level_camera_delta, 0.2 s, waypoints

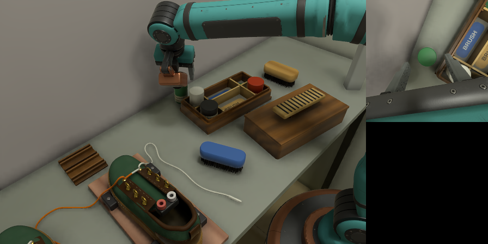R -34 516 799, 8 92 38, 98 0 -21, 70. Camera 629, -3 67 74, 100 4 0

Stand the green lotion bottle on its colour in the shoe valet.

R500510503501500500500
